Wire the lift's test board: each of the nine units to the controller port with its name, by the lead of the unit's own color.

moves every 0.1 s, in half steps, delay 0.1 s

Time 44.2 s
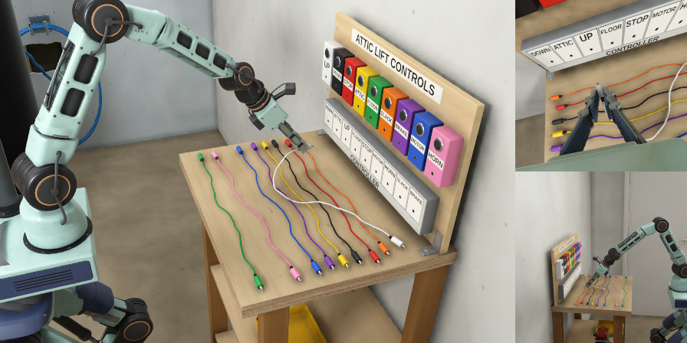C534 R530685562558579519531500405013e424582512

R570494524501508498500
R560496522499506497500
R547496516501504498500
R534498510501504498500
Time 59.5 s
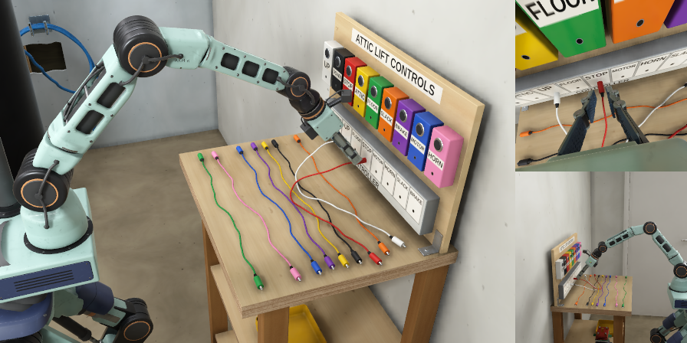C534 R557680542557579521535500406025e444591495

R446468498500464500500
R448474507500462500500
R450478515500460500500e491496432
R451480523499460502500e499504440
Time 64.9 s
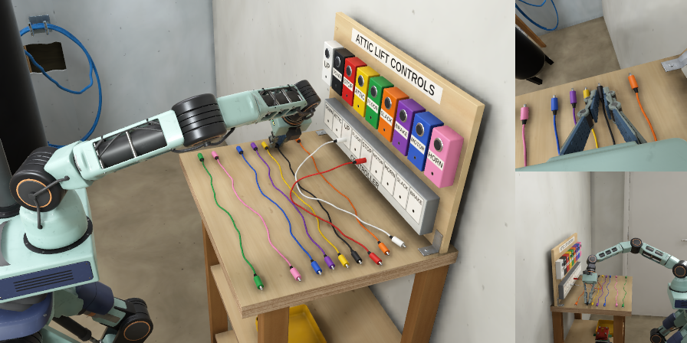C534 R513700592480579558594500533012e471626487

R498444492500526500500e474446471
R497452493502534501500
R497456493502536501500
R497458493499536502500
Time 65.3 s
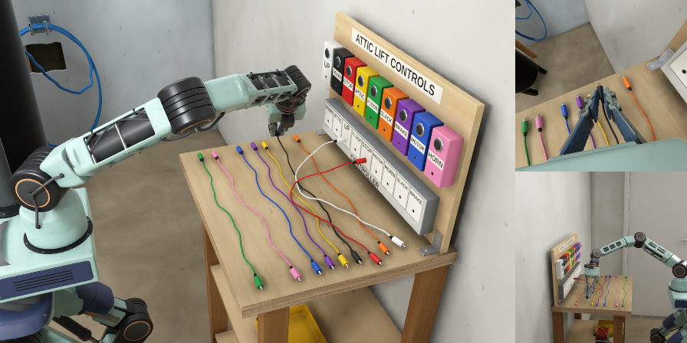C534 R513689591491579561599500515012e465614482

R499458494499536502500
R500458496500536500500
R499460494500536500500
R499458494500536500500
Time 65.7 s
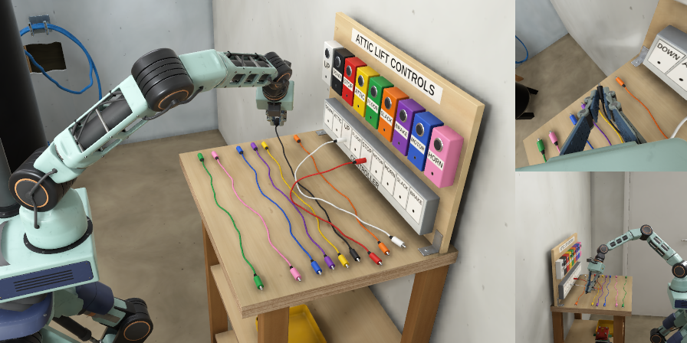C534 R513680589508579561599500488012e455600481

R500458496498536499500
R503460495498536499500
R506462494500536500500
R515474495500536500500
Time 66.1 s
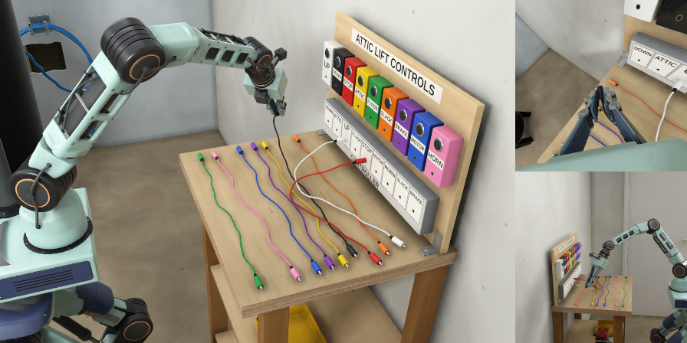C534 R513671588524579556592500461012e442588486

R523500498500536500500
R531516503500538500500
R532522506500538500500
R531522511500536500500
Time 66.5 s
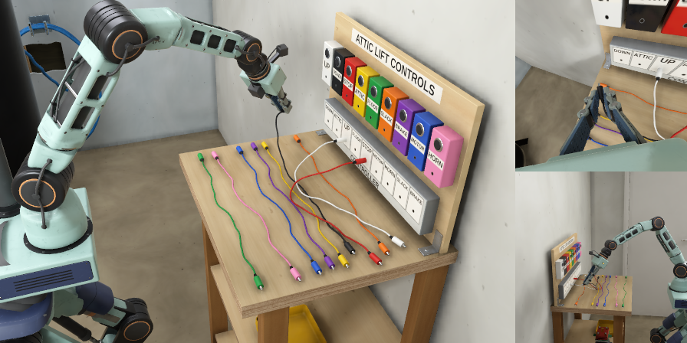C534 R518670588538579548578500437012e434583495

R530522512498536499500
R532522513498538499500
R532524513500538500500
R532522513501536498500
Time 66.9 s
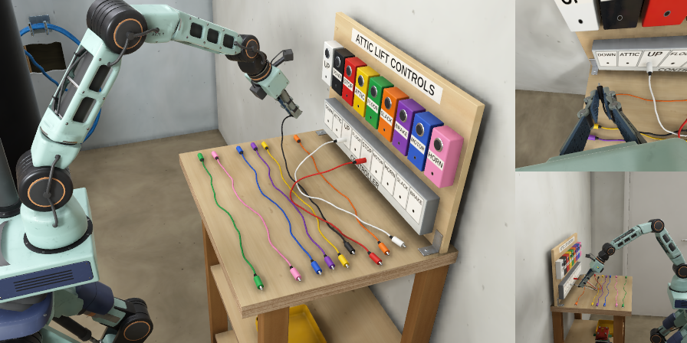C534 R525675590550579535558500419012e431585509

R531522515501534498500
R532522516498526499500
R538526515498516499500
R537526512500508500500
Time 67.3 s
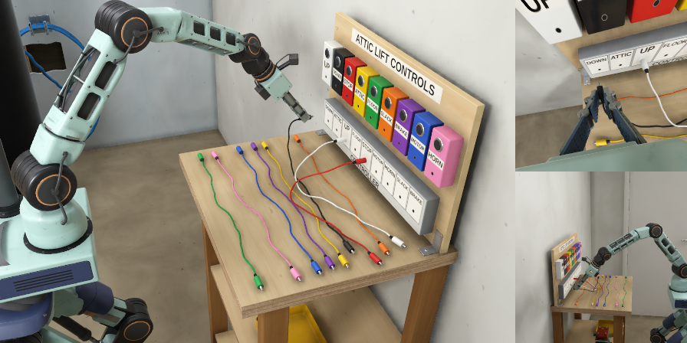C534 R532679593557579522537499407012e432591523

R527520510
R516510505
R506502502501500498500
R500500500
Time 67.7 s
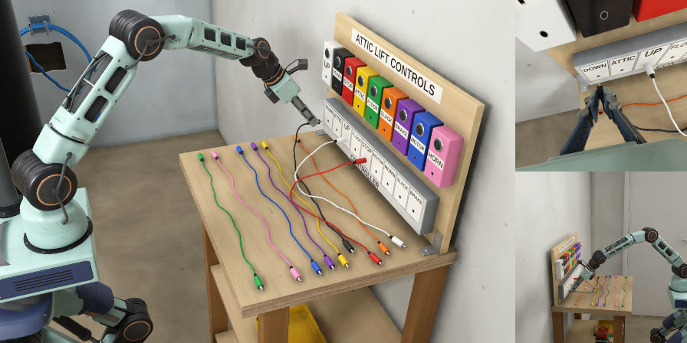C534 R538684595558579520534499406012e436597527

hold
hold
hold
R506500502502504501500
R512502503503508499500
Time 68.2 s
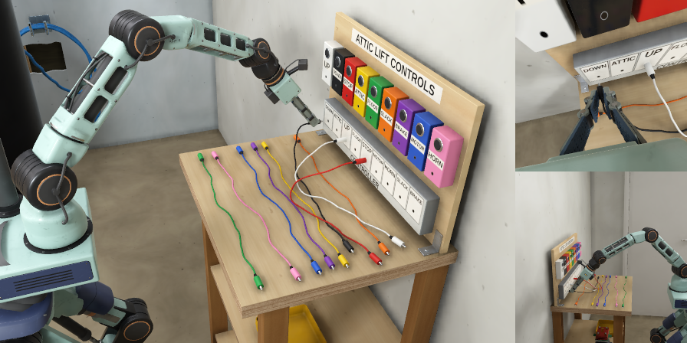C534 R538684595558579520533499406012e436597527

R514502504501506498500
R511500505499504497500
R509498504500504500500
R509500504
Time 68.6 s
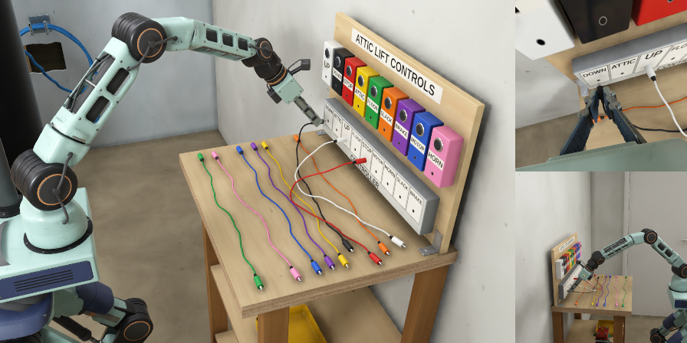C534 R541684596559578518529500404012e437599529

R511502502
R512500503
R516500505501494498500
R520500506500490496500
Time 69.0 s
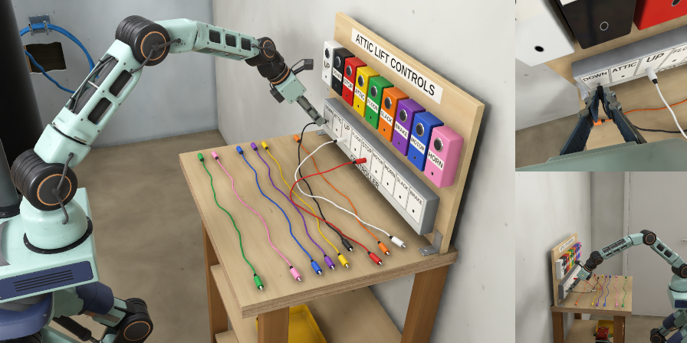C534 R543684597559579517528500404012e438601530

R527500510502492494500
R532500513
R526500512503498495500
hold
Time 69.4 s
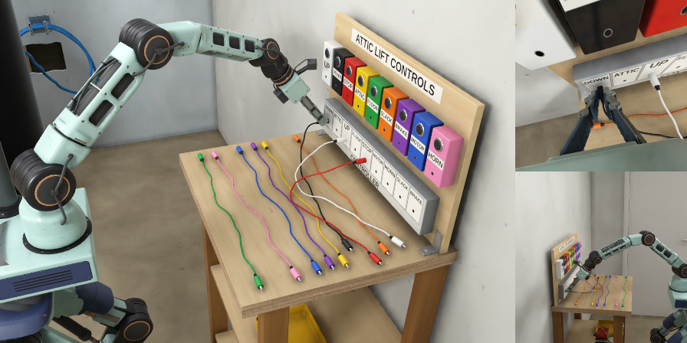C534 R545684597559579519532499405012e441603529

hold
hold
R510500507502500497500
R499498502501500498500
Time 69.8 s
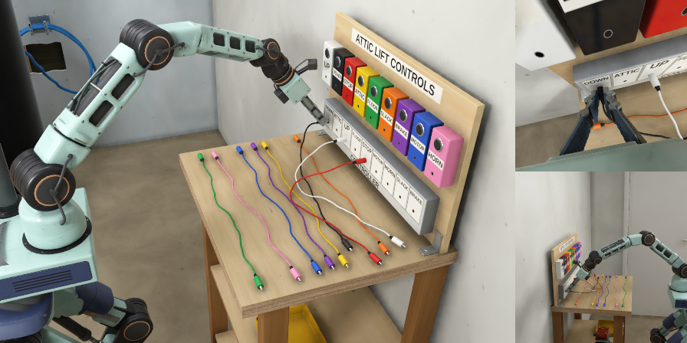C534 R545684597559579520533499406012e441603529

R496498500500500500500
hold
R497498501
hold
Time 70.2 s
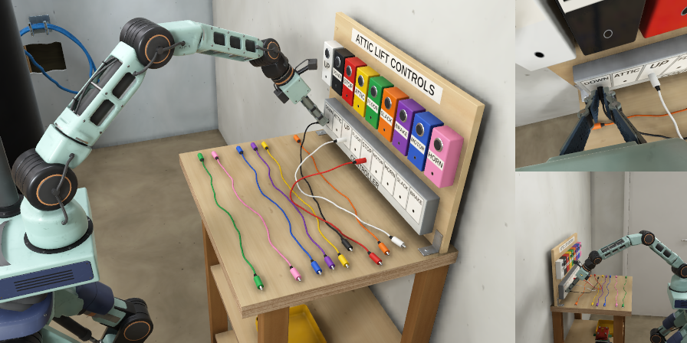C534 R545684597559579520533499405012e440601529

hold
R497498501500500500512
hold
hold
hold
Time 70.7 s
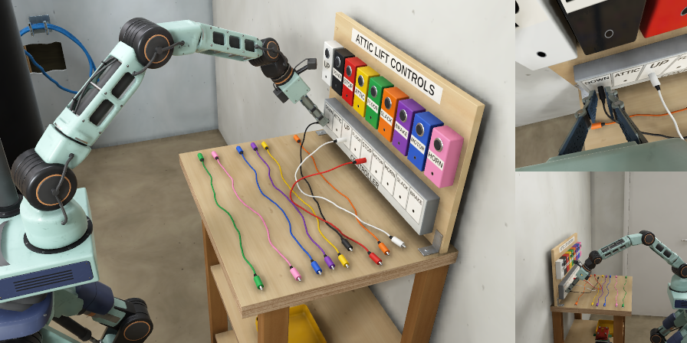C534 R544684598559578520533499405024e440601529

R487492494500496500500
R465474487500490500500
R454464482500482500500
R460470484500472500500
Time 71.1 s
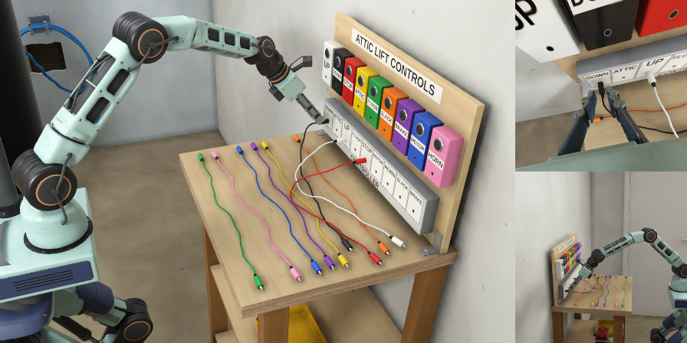C534 R540680596558578523537499407025e438597526

R469478485501464503500
R471478486501462503500
R470478488500464500500
R469482489500464500500
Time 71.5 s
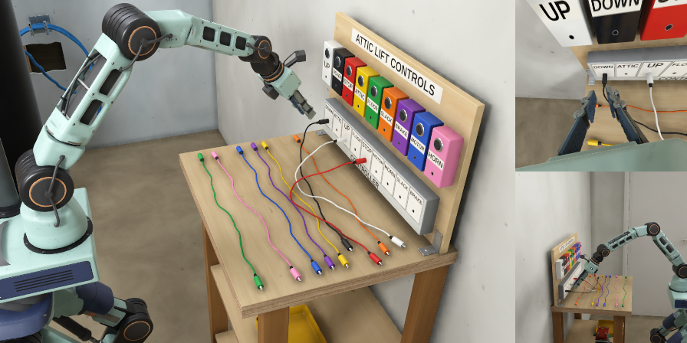C534 R532675593550578537560500420025e437590512

R470484488499462502500
R471484486499462502500
R467486488500462500500
R466490490502462501500e525510435
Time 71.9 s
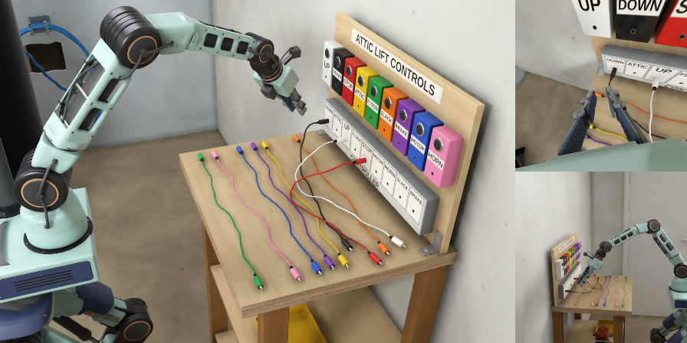C534 R525671590538579549579499439025e440588498

R466492490501462503500e528516439
R468496491499464502500e529520447
R467500493500464500500e528524454
R467508495500462500500
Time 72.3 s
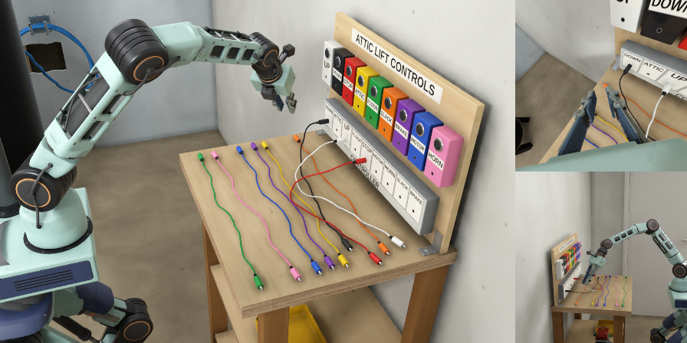C534 R518670588523579557593499463025e445590486

R467514495499462502500
R471520498499464502500
R475524498502464501500
R479528499502462501500
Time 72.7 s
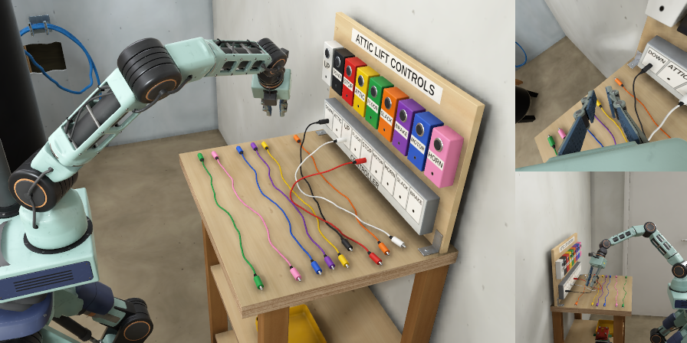C534 R511673587506579561600500490024e451597479

R482532498500462500500
R486536500500464500500
R489536502500466500500
R494536501499468502500
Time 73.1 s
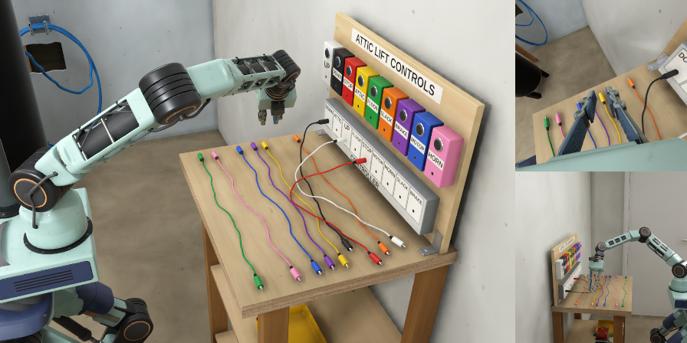C534 R507680587489579561598500518025e460607477

R494540501499474502500
R496546502500484500500
R496544502
R500532500
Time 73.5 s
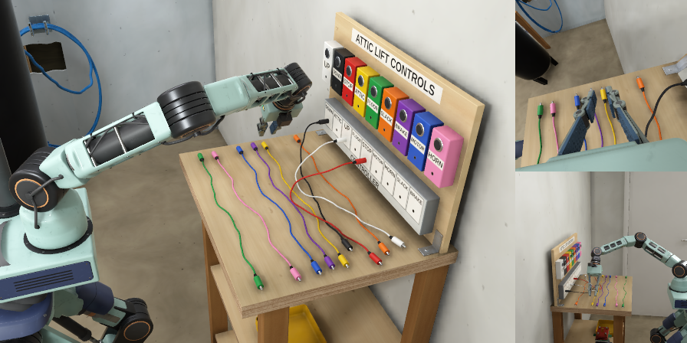C534 R506689587479578558594500534025e466617480

R499518497
R500508500
hold
hold
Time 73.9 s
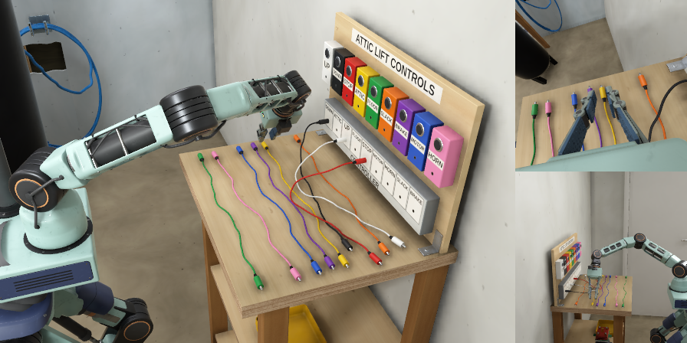C534 R506692587479578558594500534025e467619480

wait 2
R500508507500498500500
R500514512
R499518509
R500514504
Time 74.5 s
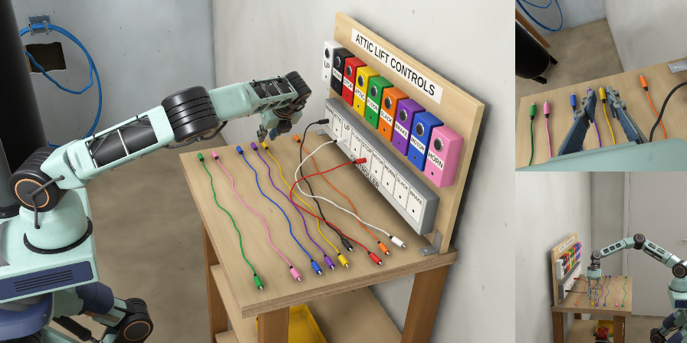C534 R506694589478579558594500535025e468620481

R499516502
R500518500
R500518500
R500518500
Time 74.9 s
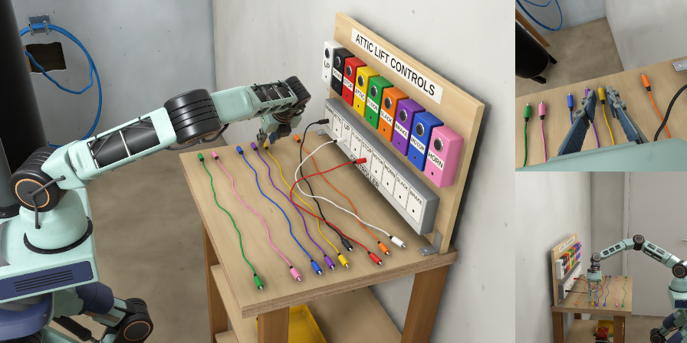C534 R506698589478579558594500535024e469621481

R500516500
R501512498
R500506500
R500504500
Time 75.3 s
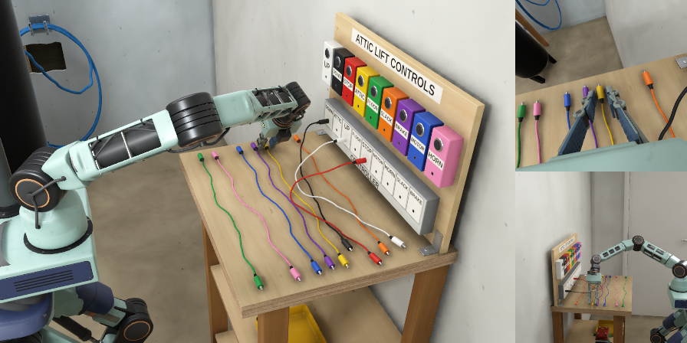C534 R506701589478578558594500535025e469623481

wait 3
R500504500498500499490
R500504500498500499490
R500504500500500500490
R503504499500500500482
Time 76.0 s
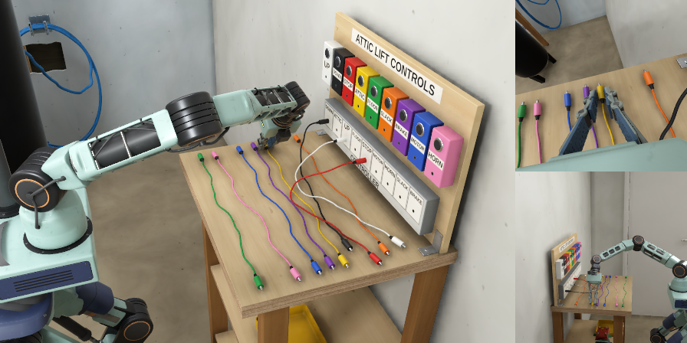C534 R506701589478579558594500535014e469623482

hold
hold
hold
hold
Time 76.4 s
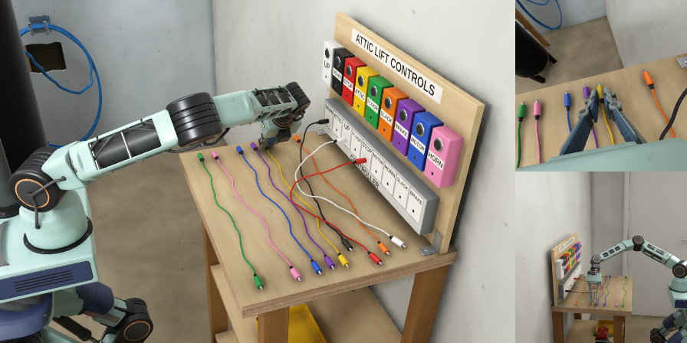C534 R506701589478579558594500535013e469623482

R502488497500502500500
R504464491500506500500
R503442485500514500500
R502438482498526499500
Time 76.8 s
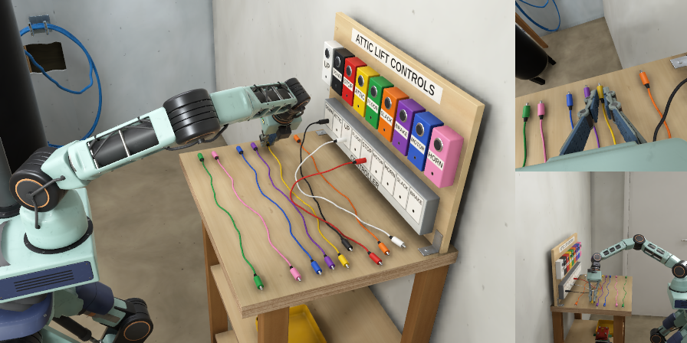C534 R507696588480579559595500532012e468621480

R502442482500534500500
R501448484500536500500
R503452485500536500500
R505452484500538500500
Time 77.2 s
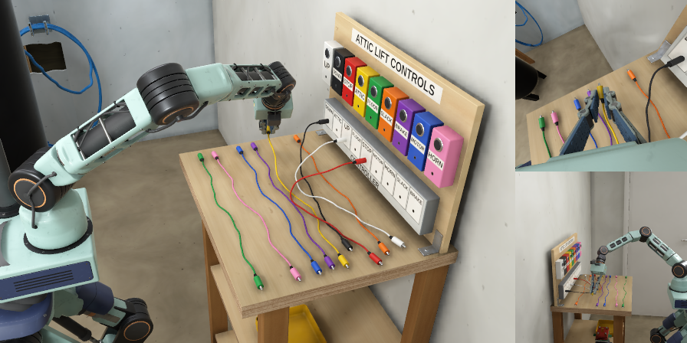C534 R507684584496579561600500507012e459606475

R505452484499538502500
R507454485500536500500
R509454487500536500500
R511456483500538500500
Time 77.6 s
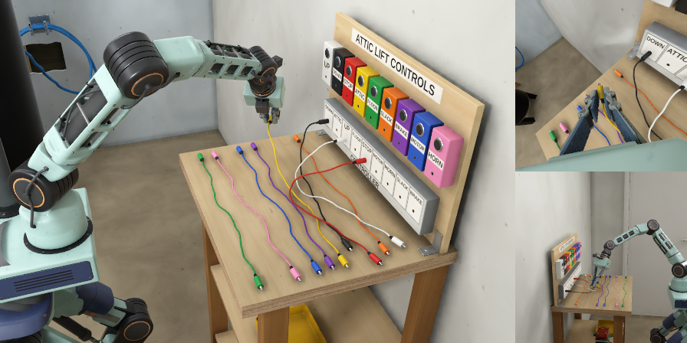C534 R508673581513579560598500479012e446592475

R518460483500538500500
R525468480500538500500
R533484483500536500500
R538504486498536499500
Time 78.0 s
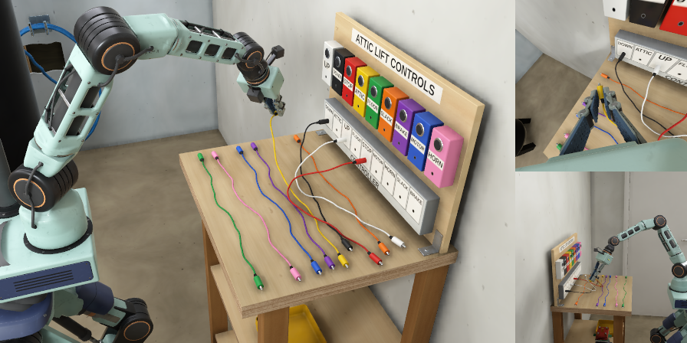C534 R513666577530579554587500452012e434583480

R540518493498538499500
R540524500500538500500
R540524504500538500500
R541526507500538500500
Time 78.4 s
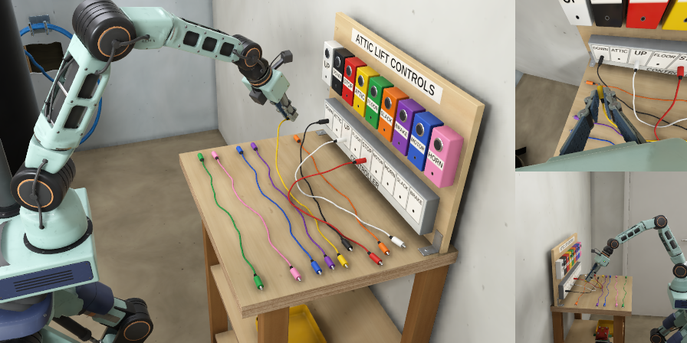C534 R522670576543579543571500430012e430581490

R539526509498538499500
R540526512498538499500
R541528514500538500500
R541530514500536500500
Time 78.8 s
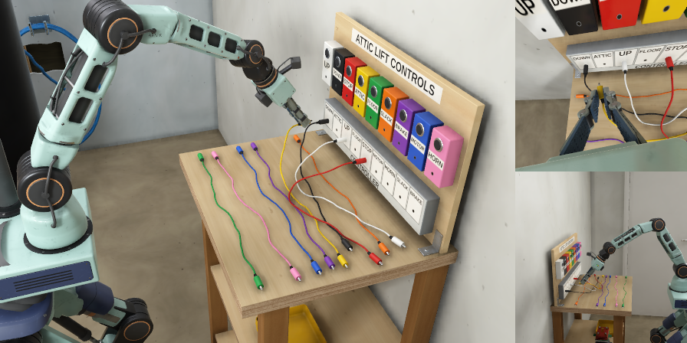C534 R530675578553580529548500413012e431583504

R542530516499526497500
R544530517499514497500
R539528513
R528520509500502500500
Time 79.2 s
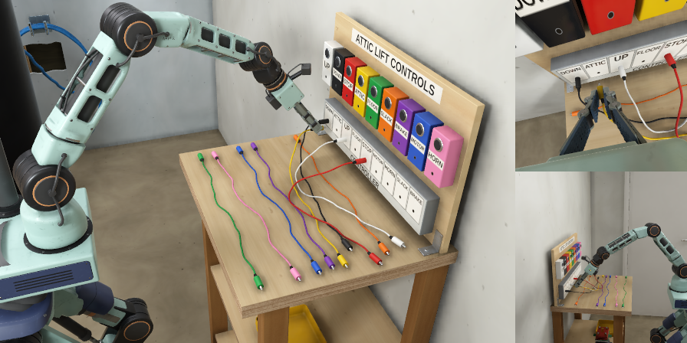C534 R540682581558579520533499406012e435590517

R516512505
hold
hold
hold
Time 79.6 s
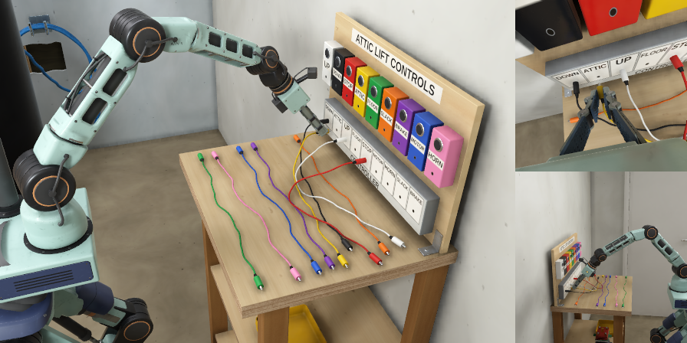C534 R543684582558579519533499406012e438594519

hold
hold
R511500502501500498500
R519500503
R519500503
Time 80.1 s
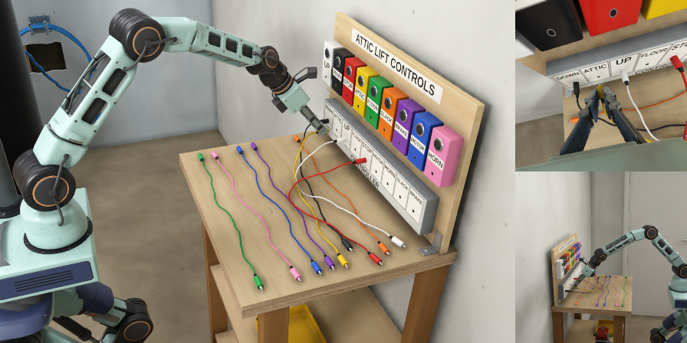C534 R543684582558579520533499406012e438594519

R514500504
R512500503
R512500503
R514500504501500498500
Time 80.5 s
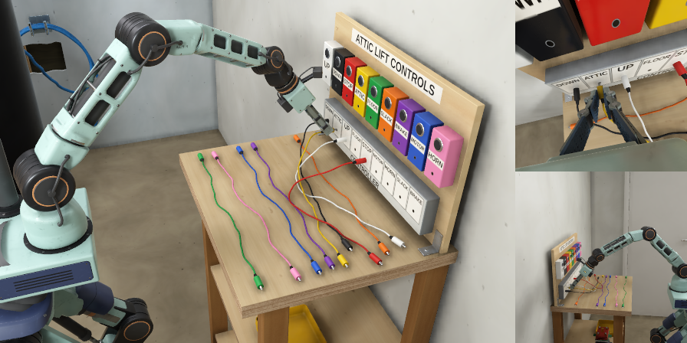C534 R547684583558579520533499406013e441596520

R522500507502500494500
R527500510
R533500512502500494500
R531500511
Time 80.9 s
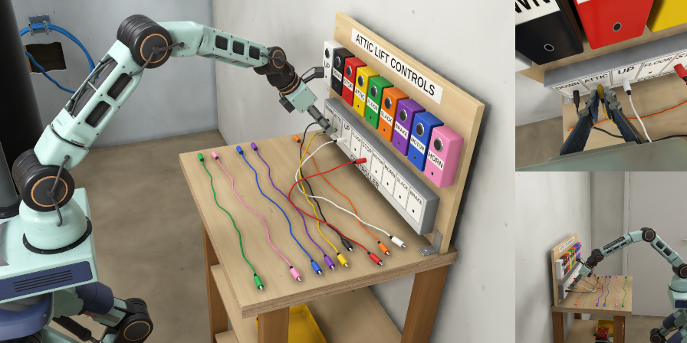C534 R549684584559578519533499405012e442598521

R525500509504498493500
hold
hold
R508498505501500498500
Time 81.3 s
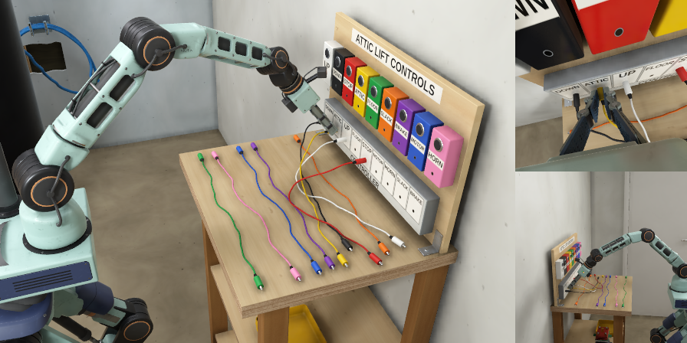C534 R550684584559578520533499406012e443599521

R499498502500500500500
R497498501
R497498501
hold
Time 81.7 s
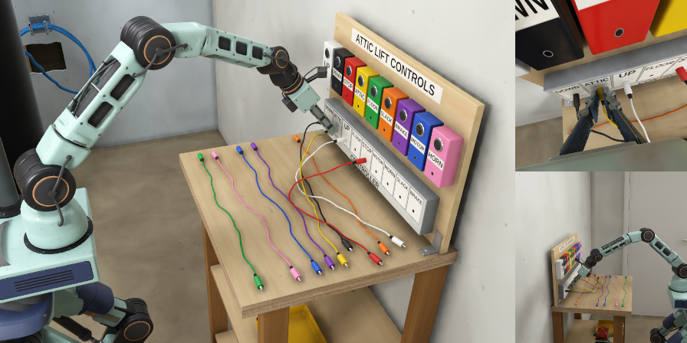C534 R550684584559579520533499406012e443598521

hold
hold
R497498501502500501512
hold
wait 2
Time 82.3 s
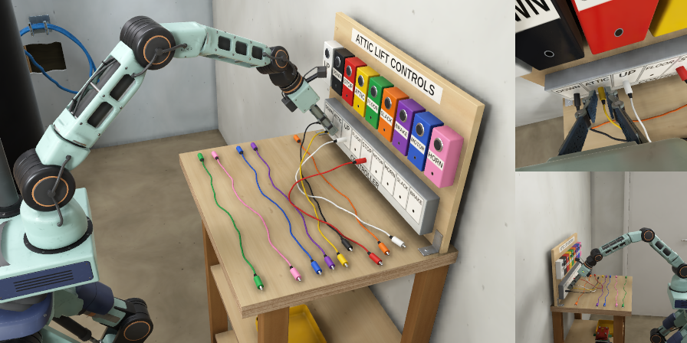C534 R549684584558579520533500406025e443598520

R488490492
R465472480e473464475
R448456462500504500500
R443454444500514500500
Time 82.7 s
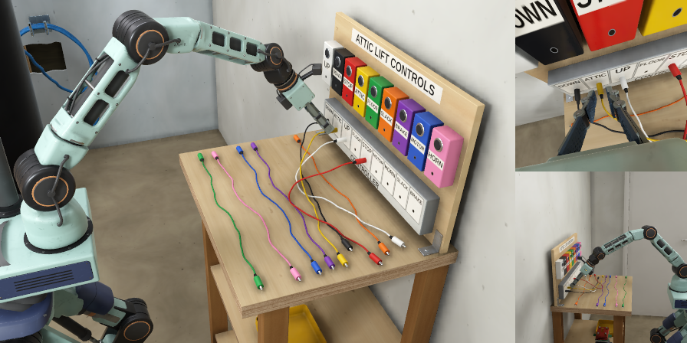C534 R545680581559578520532500405025e440595518

R448460430499524502500
R457468422499534502500
R472478415499538502500
R482486414499538502500
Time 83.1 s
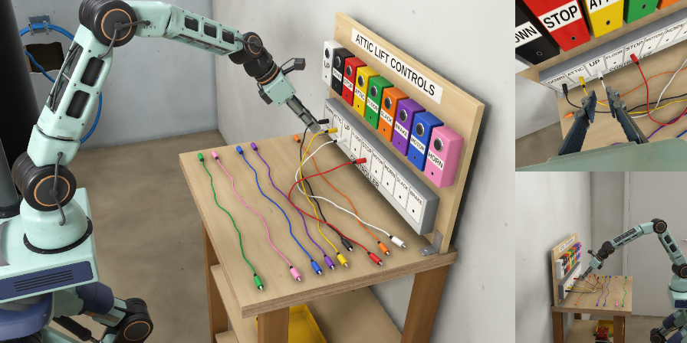C534 R534672566562578509514500401025e426584513

R489490410499538502500
R494496410499538502500
R499500409499538502500
R504502410499538502500
